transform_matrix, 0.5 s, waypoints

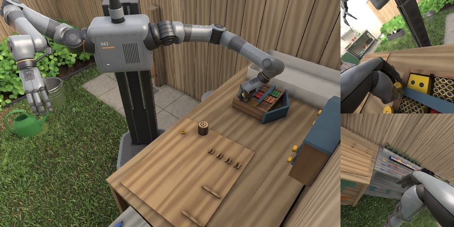R 451 -260 354, 0 1 -100, 94 34 1, 96, tips 17 -13 122, 29 106 123, 6 107 125, -18 107 121. L 203 627 97, 0 -1 -100, -7 100 -1, 15, tips 18 -32 123, 25 -62 124, 6 -64 124, -13 -42 57. Base. Camera 1196 233 946, -73 -1 -68, 3 100 -5
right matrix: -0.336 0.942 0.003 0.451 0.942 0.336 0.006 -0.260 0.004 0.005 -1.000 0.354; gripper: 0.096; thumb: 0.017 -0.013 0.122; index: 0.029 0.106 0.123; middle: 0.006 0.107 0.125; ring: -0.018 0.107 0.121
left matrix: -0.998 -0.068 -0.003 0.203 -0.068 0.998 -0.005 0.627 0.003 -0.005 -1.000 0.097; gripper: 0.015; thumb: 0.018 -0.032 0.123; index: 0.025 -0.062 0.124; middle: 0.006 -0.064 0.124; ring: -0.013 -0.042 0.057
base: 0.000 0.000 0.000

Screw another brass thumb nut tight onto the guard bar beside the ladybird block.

right matrix: -0.336 0.942 0.003 0.451 0.942 0.336 0.007 -0.260 0.005 0.005 -1.000 0.354
left matrix: -0.953 -0.304 -0.002 0.206 -0.304 0.953 -0.006 0.624 0.004 -0.005 -1.000 0.099; gripper: 0.022; thumb: 0.018 -0.028 0.124; index: 0.025 -0.066 0.124; middle: 0.006 -0.068 0.124; ring: -0.013 -0.041 0.057
